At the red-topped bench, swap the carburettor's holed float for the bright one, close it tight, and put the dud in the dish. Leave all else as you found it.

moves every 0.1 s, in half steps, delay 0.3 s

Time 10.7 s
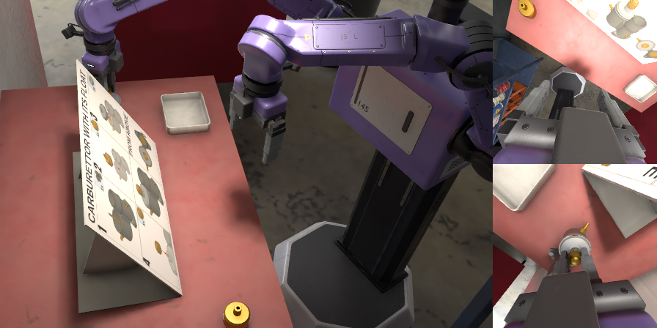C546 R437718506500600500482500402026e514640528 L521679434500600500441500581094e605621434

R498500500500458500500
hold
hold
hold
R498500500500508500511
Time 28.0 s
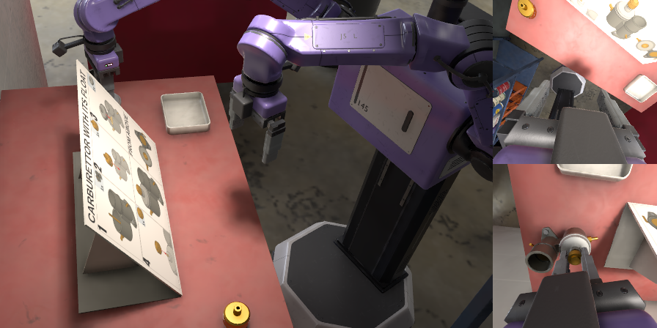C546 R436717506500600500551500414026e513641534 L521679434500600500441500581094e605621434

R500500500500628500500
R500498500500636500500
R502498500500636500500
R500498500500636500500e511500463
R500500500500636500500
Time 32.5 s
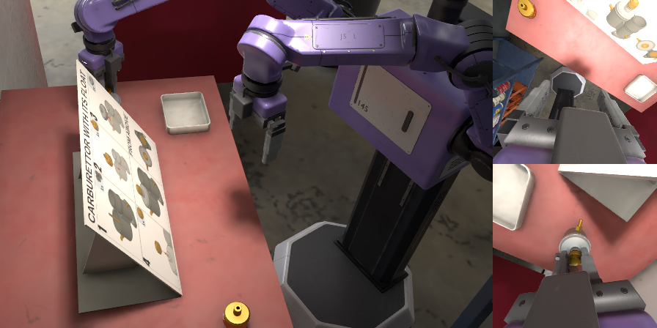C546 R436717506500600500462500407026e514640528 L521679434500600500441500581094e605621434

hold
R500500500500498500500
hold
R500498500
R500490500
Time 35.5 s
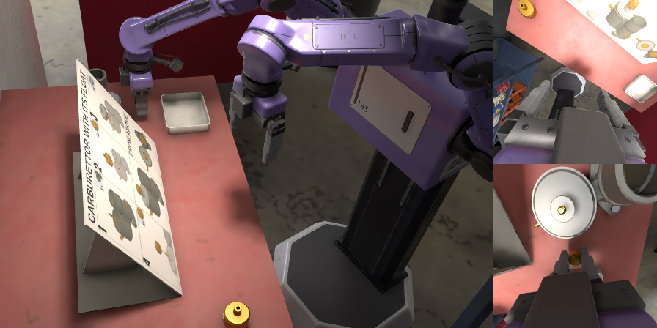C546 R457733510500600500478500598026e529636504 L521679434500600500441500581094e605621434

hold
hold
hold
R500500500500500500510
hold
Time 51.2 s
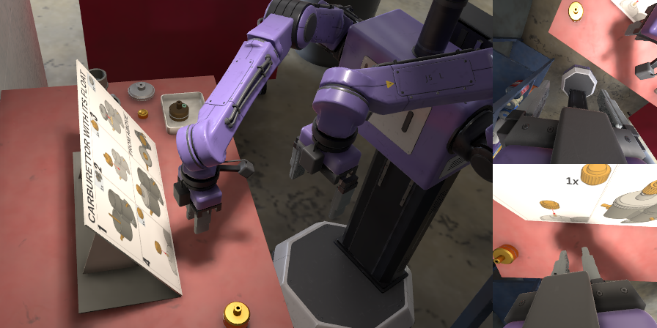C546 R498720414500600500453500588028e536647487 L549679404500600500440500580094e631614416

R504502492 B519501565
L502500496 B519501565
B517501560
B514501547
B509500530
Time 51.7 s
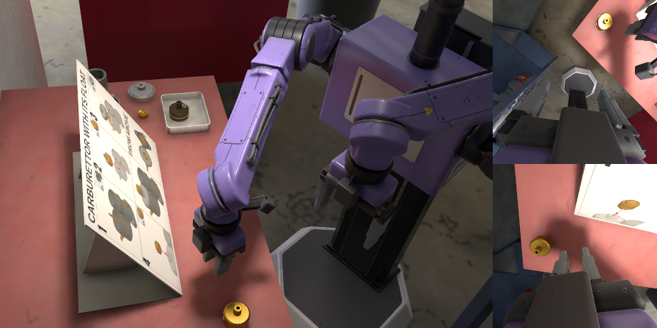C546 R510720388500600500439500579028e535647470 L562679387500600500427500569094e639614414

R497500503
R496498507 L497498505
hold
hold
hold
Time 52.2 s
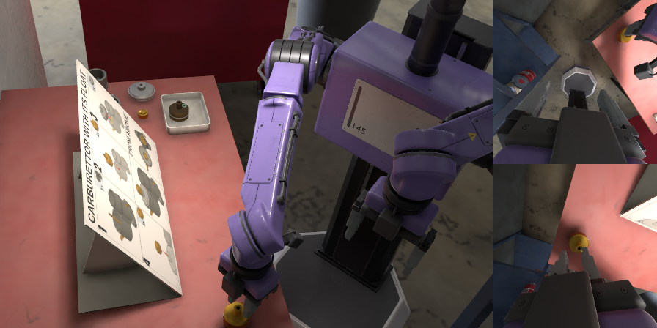C546 R520720372500600500430500571028e535647453 L572679377500600500420500559094e647614414

R501502496
hold
hold
hold
hold
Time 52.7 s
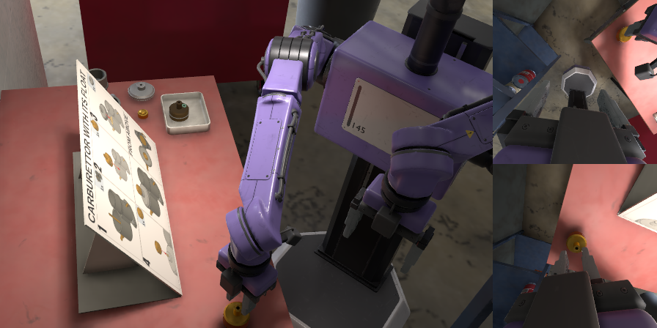C546 R520720373500600500430500571028e535646454 L572679377500600500420500560094e646614414

hold
R496512501
R493524503
R493534504
R498536501
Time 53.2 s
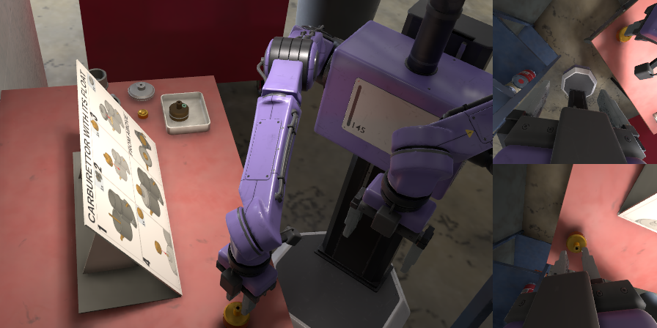C546 R520720373500600500430500571028e535647453 L572679377500600500420500560094e646614414

R500536500
R500530500
R500518500e492508498
R500508500
hold
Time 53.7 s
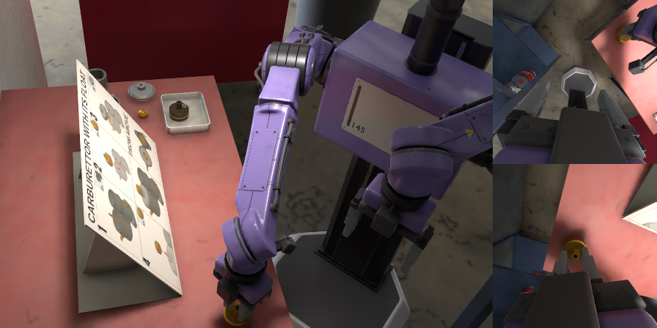C546 R519728373500600500430500571028e535649452 L571679377500600500420500560094e646614414

R500500500500500500481
hold
hold
hold
R499494504
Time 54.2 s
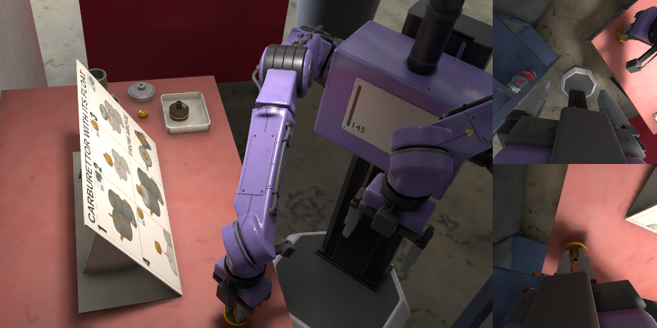C546 R519730373500600500430500571014e534650452 L571679377500600500420500560094e646614414

R495470513500502500495
R489448528500506500500
R477446564500510500500
R465462599500512500500
R455476621502512500500
R452480626502512499500
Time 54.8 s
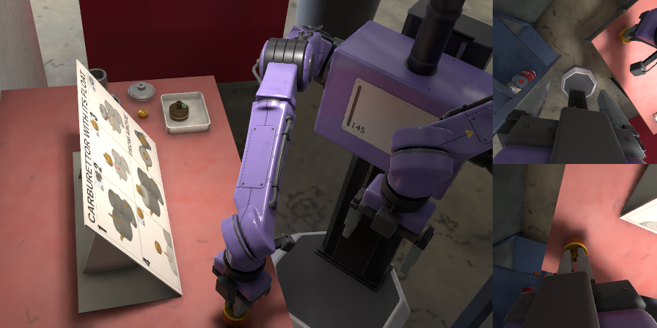C546 R518725375500600500431500572013e533646454 L571679377500600500420500560094e646614414

R452482626502514499500
R454482625502514499500
R454482625502514500500
R454482625502514500500e486456593
R454482627502514500500e488462596
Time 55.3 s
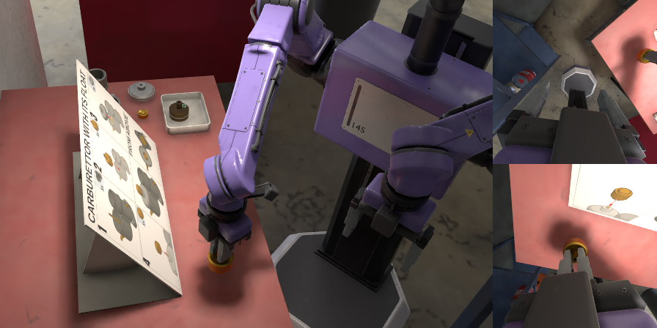C546 R508718403500600499439501579013e530624477 L571679377500600500420500560094e646614414

R454484627502512499500e492468595
R452482626502512499500e499474592
R455484621502512499500e502480589
R464486602502512500500e511484566
R473492580504508499500e567478495
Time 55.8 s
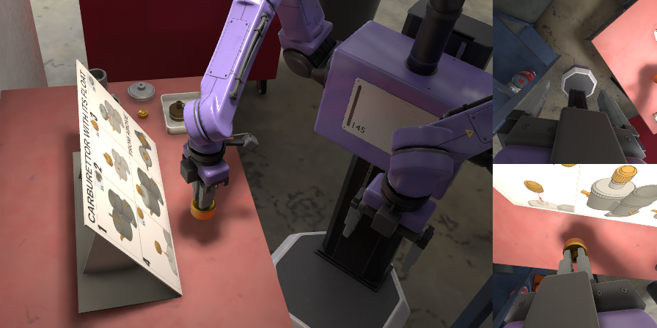C546 R497714431500600499447501585013e528615499 L571679377500600500420500560094e646614414

R478494561504506501500e615480430
R478490550501506502500e621490413
R474486560500508502500e591502437
R465484588500510500500e561506461
R455484615500512500500e538504478
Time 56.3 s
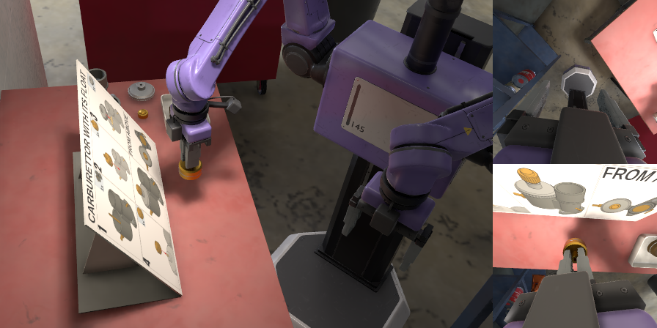C546 R490712452501600501454500589013e544611498 L571679378500600500420500560094e646614414

R452484624500514500500e518500494
R452482624500514500500e500500500
R453482623502514500500e486498509
R444484616502512500500e468500507
R426486606504512501500e445508489
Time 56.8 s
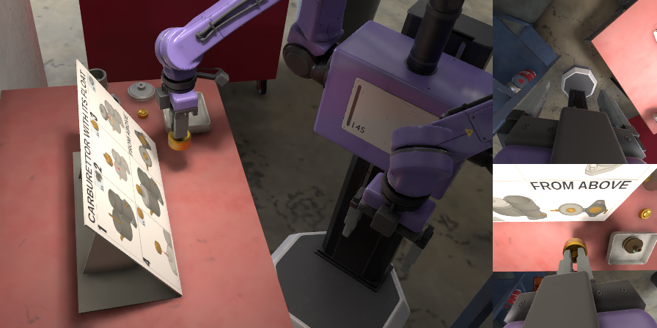C546 R482709471500600499461501592013e552611493 L571679378500600500420500560094e646614414

R405488589502514500500e424522466
R386488564504514501500e404534461
R377490545502514500500e393538481
R371492536502512500500
R377500533502512500500
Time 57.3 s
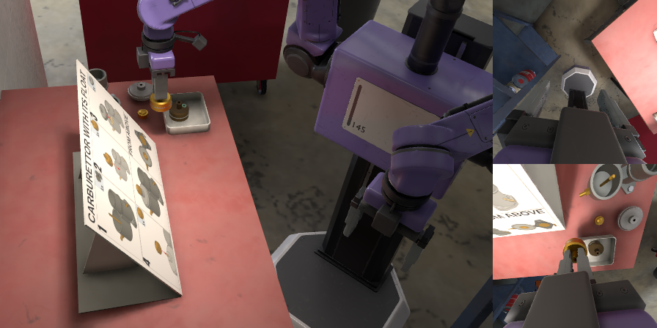C546 R468705496500600499470501595013e543612492 L572679378500600500420500560094e647614414

R397510527501512502500
R426516518
R461512507
hold
R500500500500502500500
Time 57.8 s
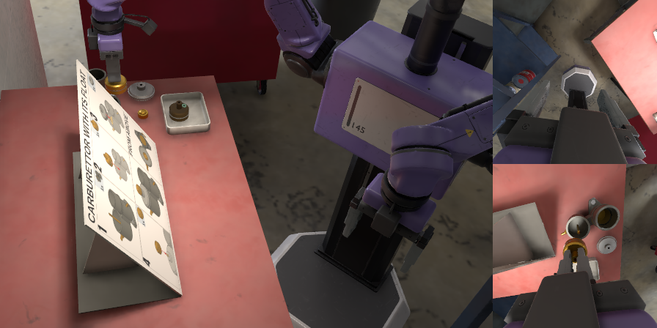C546 R439704505501600500481500598013e517623494 L571679378500600500420500560094e647614414

hold
hold
hold
R498508501
R498514501
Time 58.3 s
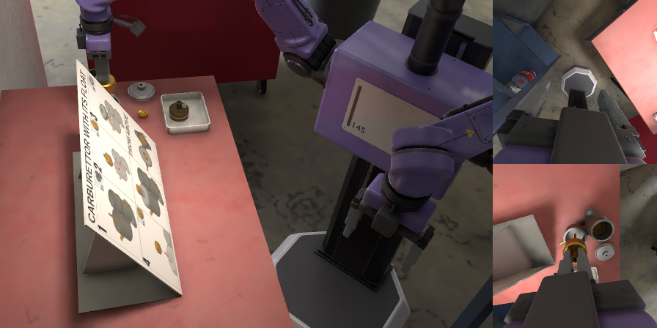C546 R436705506500600500482500598013e515624494 L572679377500600500420500560094e647614414

R498520501
R500526502
R500538502
R500548500
R500558500
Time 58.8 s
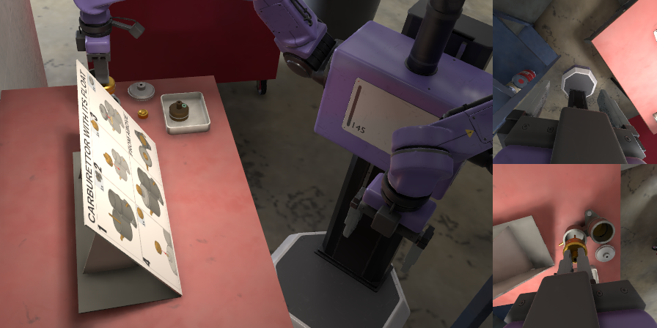C546 R436707506500600500482500598013e514624494 L571679377500600500420500560094e646614414

R500562500e480520487
R500560500
R500556500
R500544500
R500530500
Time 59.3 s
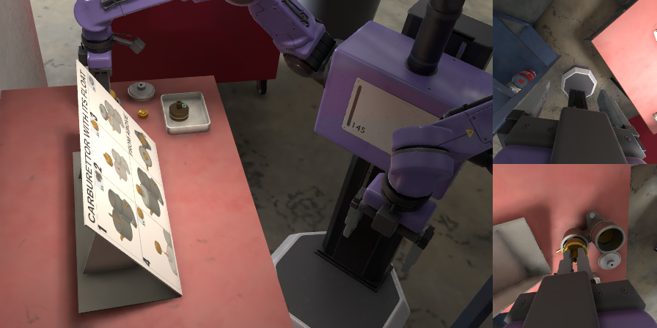C546 R436718506500600500482500598013e510627493 L572679377500600500420500560094e647614414

R500514500
hold
hold
R500502500500500500500
hold
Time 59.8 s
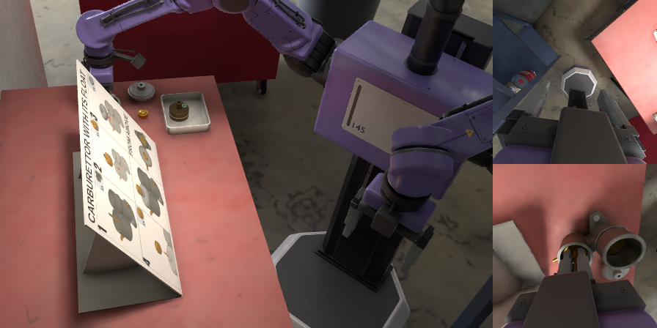C546 R436727506500600500482500598013e507631492 L571679377500600500420500560094e646614414

hold
R500502500500500500510
R500502500500500500508
R500498500
R500478500
R500456500
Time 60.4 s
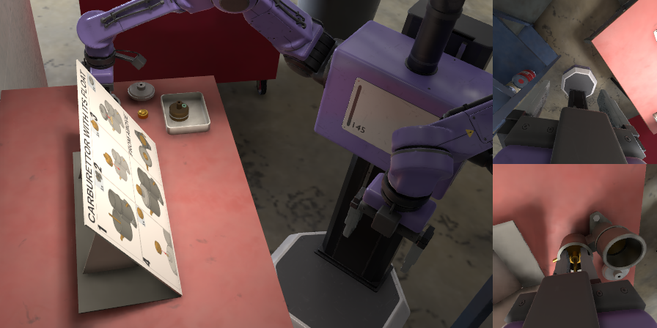C546 R436727506500600500482500598022e507630492 L571679377500600500420500560094e646614414

R500436500
R503428505500500500503
R516432526
R533448553500500498504
R550480575e530472521
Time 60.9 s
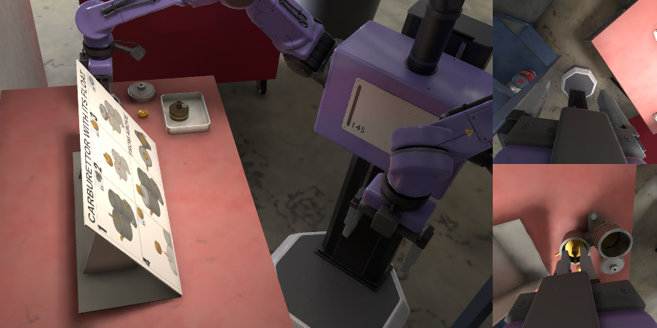C546 R436718506499600500482500598024e511627493 L571679377500600500420500560094e646614414

R558512587500500500504
R557544589500500500500
R553562582
R544562568
R533552551
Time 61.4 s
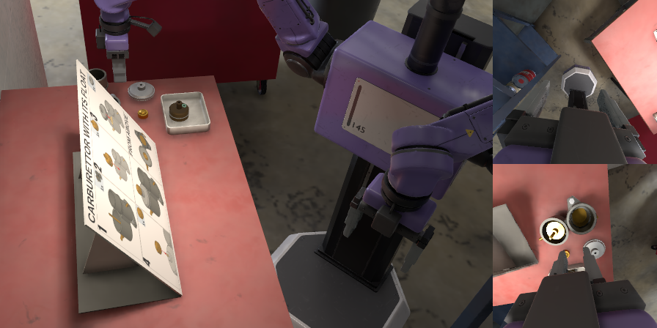C546 R445713520499600500482500598032e516622497 L572679377500600500420500560094e646614414

R520530529
R509512512502500500503
hold
hold
hold
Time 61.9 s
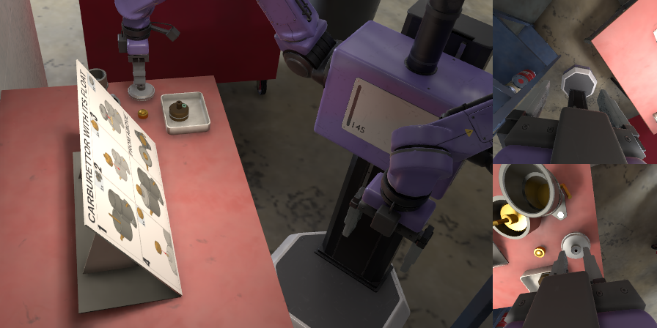C546 R453724532500600500482500598034e515621504 L571679377500600500420500560094e646614414

hold
hold
R500516500
R502532500
R502542500
R500538502
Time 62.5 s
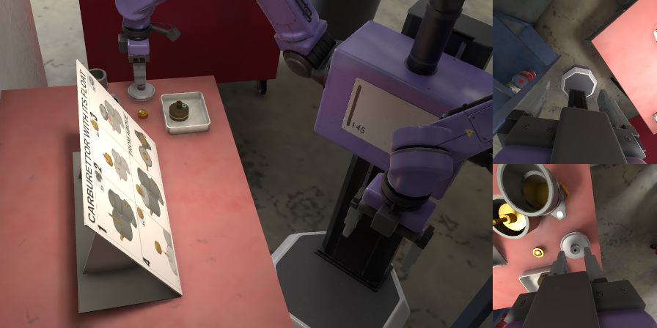C546 R453724533500600500482500598035e515621503 L571679377500600500420500560094e646614414

R500524500
hold
hold
R500500500500500500478
hold
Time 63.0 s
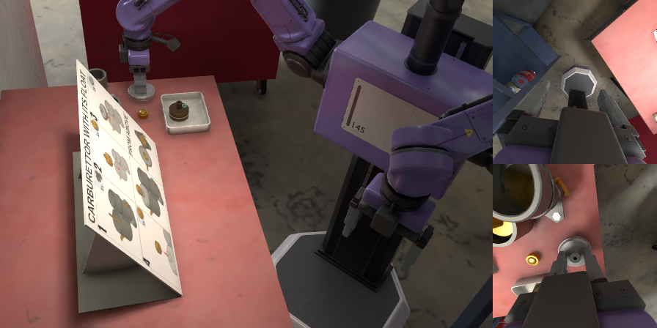C546 R453732533500600500482500598035e511623505 L571679377500600500420500560094e646614414

hold
hold
R500496500
R499472498e513492489
R494442490500500500490e526484484
R482416471e535482475
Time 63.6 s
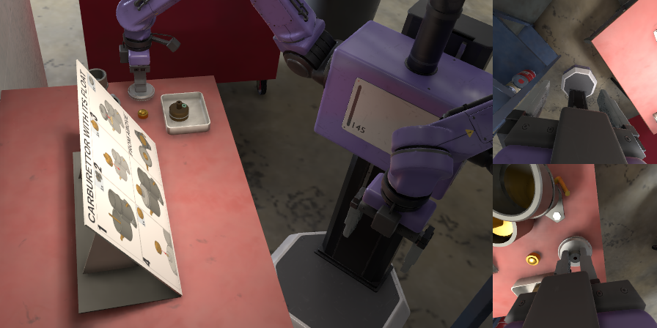C546 R453732533500600500482500598021e511623505 L571679377500600500420500560094e646614414

R473404450e533484475
R461404438e525490473
R456410432e516496475
R450434423e500508475
R446458414e486516474
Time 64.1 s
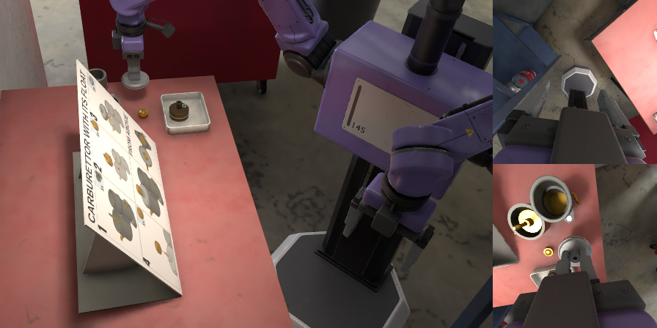C546 R448715525500600501482499598021e518620499 L572679377500600500420500560094e646614414

R451490419e474524478
R460510435e474524481
R478516464
R489508485
hold
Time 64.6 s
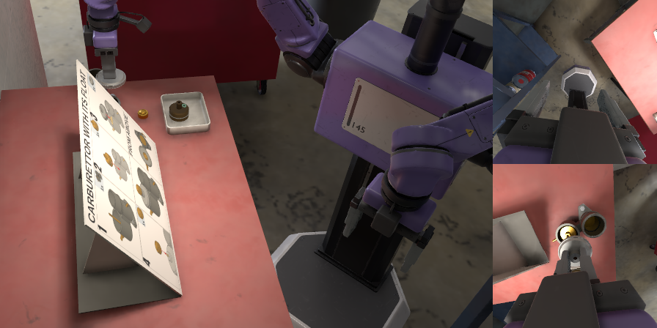C546 R437707508500600501482499598021e515624494 L571679377500600500420500560094e647614414

hold
hold
R500512500
R500524500
R501534502
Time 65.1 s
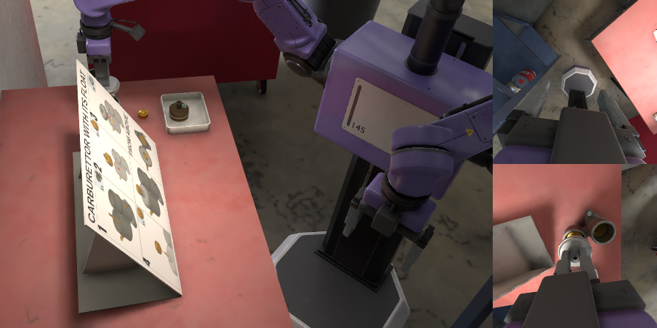C546 R436708506500600500482500598021e514625493 L572679377500600500420500560094e647614414

R501538502
R502540500
R500542500
R500536500
R500528500
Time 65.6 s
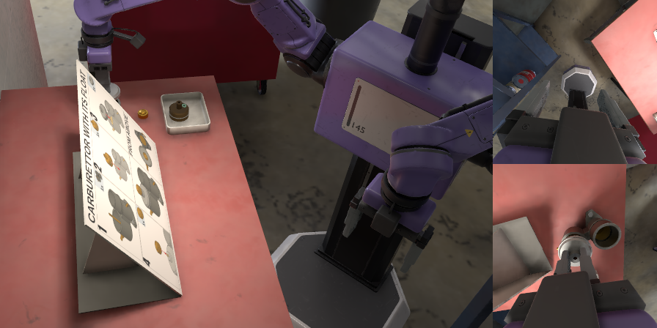C546 R436715506500600500482500598021e512626493 L571679377500600500420500560094e646614414

R502516500
hold
hold
hold
hold
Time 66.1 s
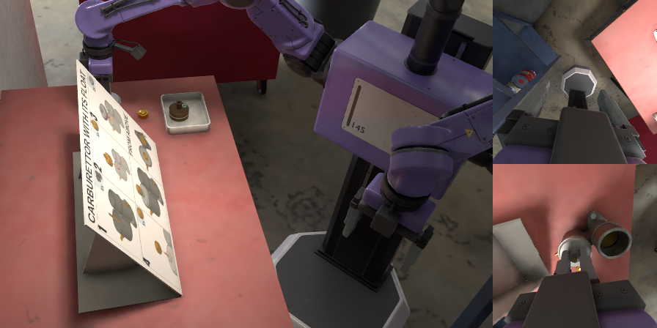C546 R436721506500600500482500598021e510628492 L571679377500600500420500560094e646614414

R500502500500500500513
hold
hold
hold
R500486500
R500462500
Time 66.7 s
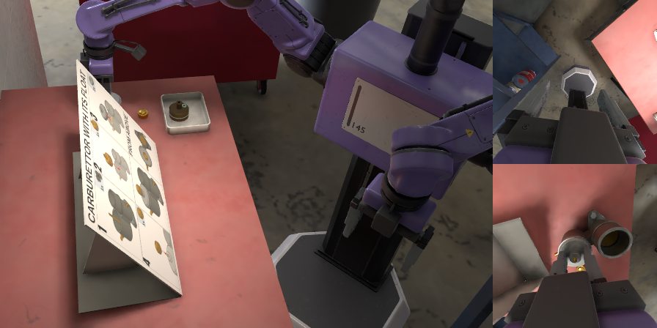C546 R436721506500600500482500598034e510628492 L571679377500600500420500560094e646614414

R514446503
R541444508e546466496
R569466512500500500503e560462491
R589494517e564464488
R588532519
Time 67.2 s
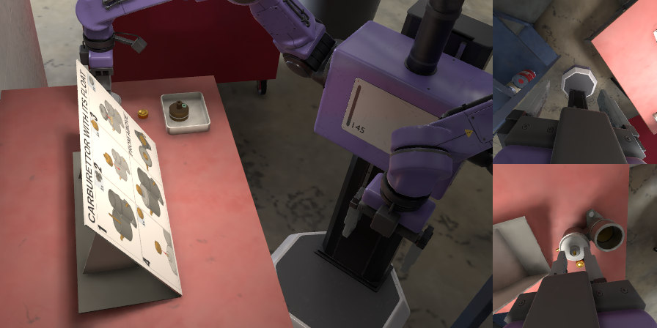C546 R438713507500600500482500598034e514624493 L571679377500600500420500560094e646614414

R573564515
R549578511500500498503
R527572506
R512552503
hold
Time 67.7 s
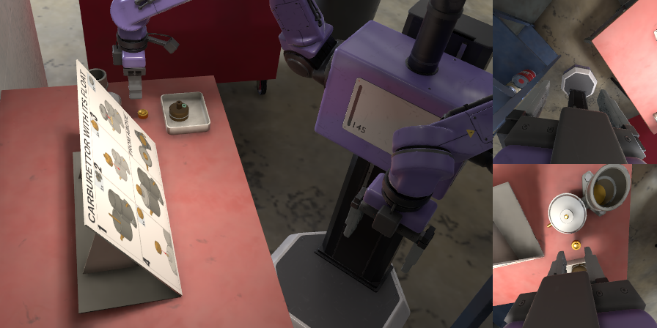C546 R455719510499600500482500598040e524619491 L572679377500600500420500560094e646614414

R502508499
hold
hold
hold
R500520502500500500496
